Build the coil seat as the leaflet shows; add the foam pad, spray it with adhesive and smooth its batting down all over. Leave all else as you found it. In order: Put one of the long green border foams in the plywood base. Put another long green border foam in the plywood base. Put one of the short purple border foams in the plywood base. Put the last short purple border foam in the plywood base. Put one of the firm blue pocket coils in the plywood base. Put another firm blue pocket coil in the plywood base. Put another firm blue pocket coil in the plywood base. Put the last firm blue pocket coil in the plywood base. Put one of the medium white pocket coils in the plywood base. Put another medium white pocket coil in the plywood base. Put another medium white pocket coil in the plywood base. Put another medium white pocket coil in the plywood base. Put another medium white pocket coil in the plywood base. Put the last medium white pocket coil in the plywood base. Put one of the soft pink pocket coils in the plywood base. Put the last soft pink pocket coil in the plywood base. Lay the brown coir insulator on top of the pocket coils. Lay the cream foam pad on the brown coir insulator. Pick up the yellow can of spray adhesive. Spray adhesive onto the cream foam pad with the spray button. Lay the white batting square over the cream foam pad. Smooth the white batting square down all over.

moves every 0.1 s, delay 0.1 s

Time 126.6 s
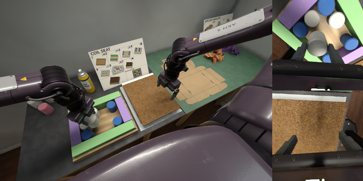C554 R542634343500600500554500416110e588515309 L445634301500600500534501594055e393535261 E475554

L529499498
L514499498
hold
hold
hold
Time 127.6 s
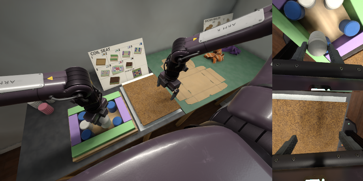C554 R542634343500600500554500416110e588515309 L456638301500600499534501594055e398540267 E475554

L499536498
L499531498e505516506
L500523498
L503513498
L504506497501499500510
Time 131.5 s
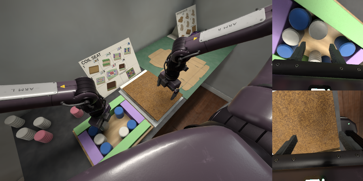C554 R543633343500600500554500416110e590515308 L458646300500600500534500594061e400543269 E475554

hold
hold
hold
hold
hold
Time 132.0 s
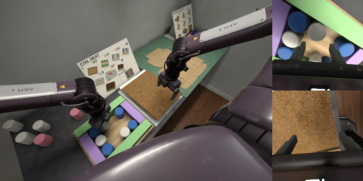C554 R542634343499600500554500416110e588515309 L457645300500600500534500594061e398543269 E475554

hold
hold
hold
hold
L497499499500499500513
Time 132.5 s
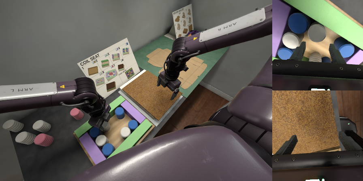C554 R542633343500600500554500416110e589515309 L457645300500600500534500594061e399543269 E475554

L483500499500496499500
L468500499501493497500
L457500498501490496500
L451500498500488497500
L450499499500487497500
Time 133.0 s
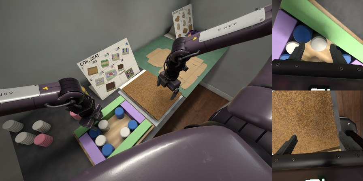C554 R542633343500600500554500416110e589515309 L442646300504600501521499598074e386543255 E475554

L450499500501488496500e478499466
L450500500501488496500
L450500500500487497500
L449500499500487497500
L449499499501488496500
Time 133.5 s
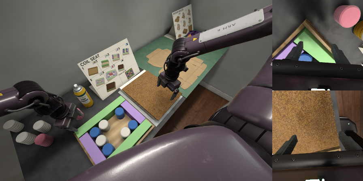C554 R542634343500600500554500416110e589515310 L414646300511599503497498600074e376545237 E475554

L450499499501488496500
L451500500500488497500e495501485
L451500500500488497500e497500490
L450499500500487497500e498502493
L450499500501487497500e500504498
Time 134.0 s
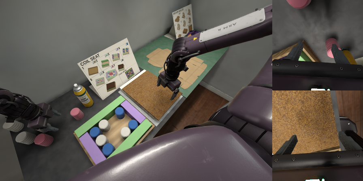C554 R542633343500600500554500416110e589515309 L386646301517598507473498596074e373545227 E475554

L451499500501488497500e501505503
L451499500500488497500e501504508
L455502500500489497500e502504513
L468509500501492498500
L483515500501496499500
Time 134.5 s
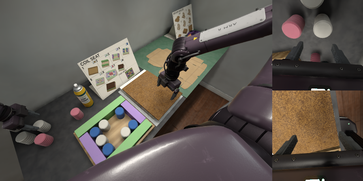C554 R542633343500600500554500416110e589515309 L359647301521597512452500588074e374548230 E475554

L494511499500498500500
hold
hold
hold
hold
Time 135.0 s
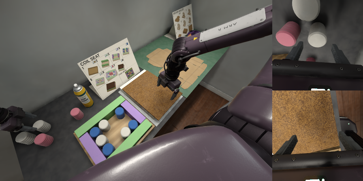C554 R542633343500600500554500416110e589515309 L356651301521597512450500586074e374550231 E475554

L501499500
L502499500
L502499500
hold
hold
hold
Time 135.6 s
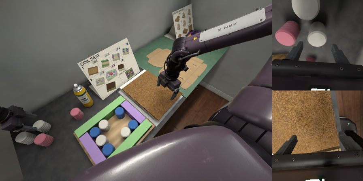C554 R542633343500600500554500416110e589515309 L357650302521597512450500586074e374550232 E475554

L501507498
L502515498
L502515499
L501511499
L501506499
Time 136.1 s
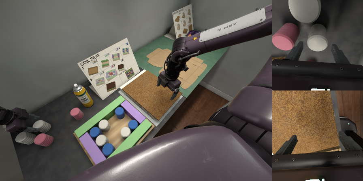C554 R542633343500600500554500416110e589515309 L357657301521597512450500586074e374553233 E475554

hold
hold
L501499499500500500477
hold
hold
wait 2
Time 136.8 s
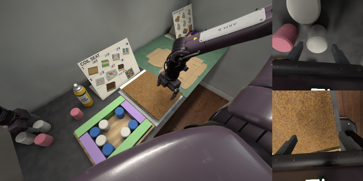C554 R542633343500600500554500416110e589515309 L357657302521597512450500586063e374553233 E475554

hold
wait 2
L501496499500500500494
L501482499
L502465499
L509454499500501500500
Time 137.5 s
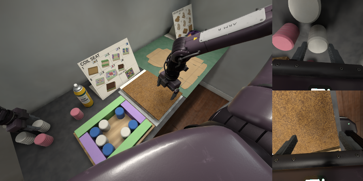C554 R542633343500600500554500416110e589515309 L357652301521597512450500586055e374550230 E475554

L519453500500503500500
L533462502500505500500
L545476504500506500500e501488497
L552488505500507500500e502492503
L554496505500508499500e502497507
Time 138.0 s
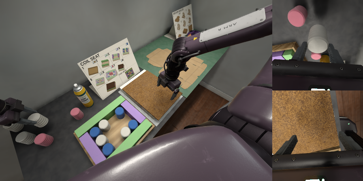C554 R542633343500600500554500416110e589515309 L373633303522597511457499590055e373541225 E475554

L555499504500508499500
L555500504500507500500
L554499504500507500500
L554499504500508499500
L554499504500508499500e508497524
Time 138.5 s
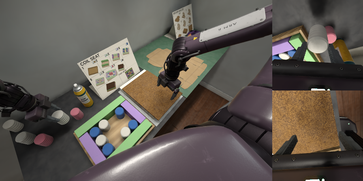C554 R542633343500600500554500416110e589515309 L404632306523597507470500596055e375542232 E475554

L555500504500508500500
L554500504500508500500
L554500504500507500500
L554499505501507500500
L554499504500508499500e519500533
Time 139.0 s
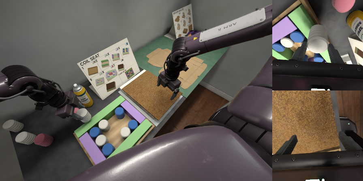C554 R542633343500600500554500416110e589515309 L434633309524597504485500599055e381542248 E475554

L552499504500508499500e522498533
L550499504500507500500e524498532
L541499502500506500500
L529499501500504500500
L515499500501502499500
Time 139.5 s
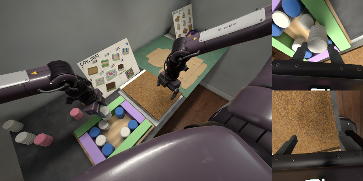C554 R542634343500600500554500416110e588515309 L460633311524597500499500600055e393541263 E475554

hold
hold
L498500499500500500500
hold
L500501499
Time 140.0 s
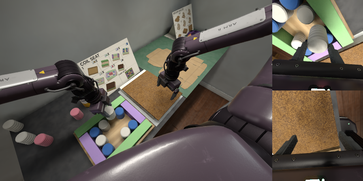C554 R542633343500600500554500416110e589515309 L463633312525597500500500600055e394541263 E475554

L500507498
L500515497
L499523498
L499528499
L499530499
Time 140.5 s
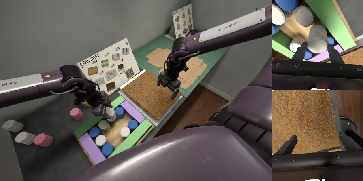C554 R542633343500600500554500416110e589515309 L463641311525597500500500600055e394547265 E475554

L500529499
L499524499
L499518499500500500510e505508504
L500510499500500500506
hold
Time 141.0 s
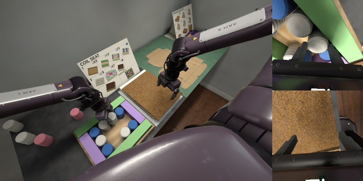C554 R542634343500600500554500416110e588515310 L463654312525597501500499600055e396553267 E475554

L500505498499500500500
hold
hold
L500500498
hold
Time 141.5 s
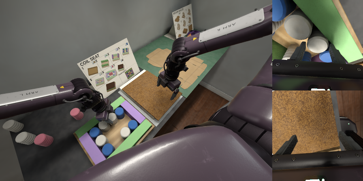C554 R542634343500600500554500416110e588515309 L463655312525597501499499600061e396554267 E475554

hold
hold
hold
hold
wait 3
L499500498
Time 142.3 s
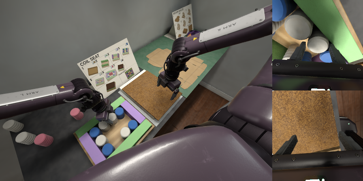C554 R542634343500600500554500416110e588515309 L463655311525597500500500600061e396554267 E475554

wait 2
L494485497500499500513
L486471496500497499500
L471475493501493498500
L457487488501489498500
L450495487502488497500e471497459
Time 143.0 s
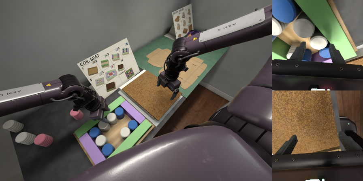C554 R542634343500600499554500416110e588515309 L453647309526596503492499600072e385549255 E475554

L448498488502487497500e475497458
L449499488501487497500
L450500487501488497500
L449500487502487498500
L448499487502487498500
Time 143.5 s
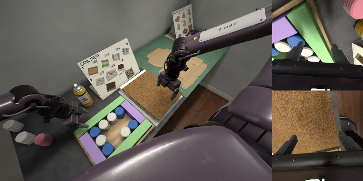C554 R542633343500600500554500416110e589515309 L425645303530595513467497594074e373549230 E475554

L448499487502487497500e493500462
L449500488501487497500
L449499488501487498500
L449500488502488498500
L449499488502488497500
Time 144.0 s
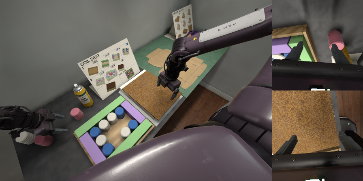C554 R542634343500600500554500416110e589515309 L396645297530592524444497583074e371551210 E475554

L449499488501487497500
L449499488502487498500
L449499488502487498500
L449499488501487497500
L449499488501487497500e499499500
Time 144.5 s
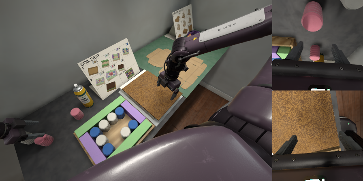C554 R542634343500600500554500416110e589515310 L367645291528590534425498567074e372553201 E475554

L450500488502487498500e501497502
L453501489502488498500e499500506
L468509492501492499500e499504510
L484516496501496500500
L495512497500498500500
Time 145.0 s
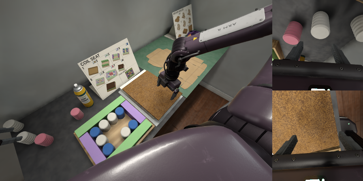C554 R542634343500600500554500416110e589515310 L343649285524588541414500551074e372553203 E475554

L500503499
hold
hold
hold
hold
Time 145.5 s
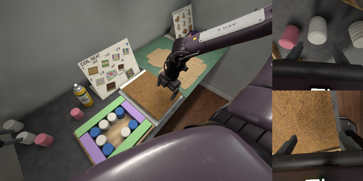C554 R542634343500600500554500416110e589515310 L342651285524588542413500550074e371554204 E475554

hold
L502499500
hold
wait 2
L502507499
L502515499
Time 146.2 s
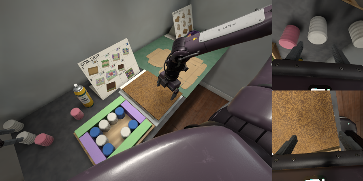C554 R542634343500600500554500416110e589515310 L343652285524588542413500550074e371554204 E475554

L502515500
L502511500
L502505500
L502501499
hold
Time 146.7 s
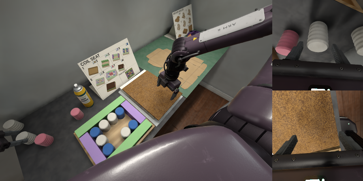C554 R542634343500600500554500416110e589515310 L343658285524588542413500550074e371556206 E475554

L501499499500500500477
hold
hold
hold
hold
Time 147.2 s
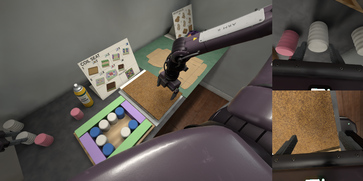C554 R542634343500600500554500416110e589515310 L343658285524588542413500550056e371556206 E475554

hold
L501496499
L501481499500500500493
L502465500500500500504
L509454501500502500500
L519453502500504500500
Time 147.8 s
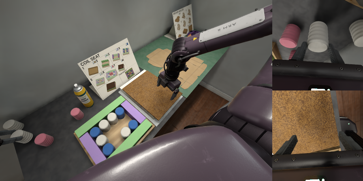C554 R542634343500600500554500416110e589515310 L345645285524588542414500550056e372553201 E475554

L533462506500507500500
L546475508500510500500
L552487509500511500500
L554496510500511500500
L555500510500511499500e500496508
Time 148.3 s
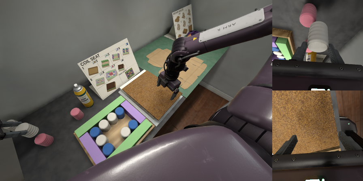C554 R542634343500600500554500416110e589515310 L368633290530588536424500565056e372551196 E475554

L555499510500512499500
L555498510500512500500
L556500509500511500500
L554499509501511500500
L554499509500512500500
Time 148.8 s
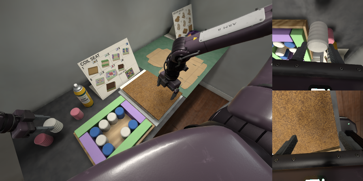C554 R542633343500600500554500416110e589515309 L399633296538588529440500580056e371549203 E475554

L554499509500512500500e499493531
L554499509500511499500
L554499509500511499500
L554499509500512500500
L554499509501511500500
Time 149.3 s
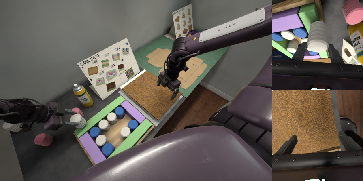C554 R542633343500600500554500416110e589515309 L429633301544588519460500592056e372547222 E475554

L553499509501511500500e509498542
L553499508500512500500e515497547
L553499509500511500500e518498547
L553500509500511499500e520501545
L553499508500511499500e524502544
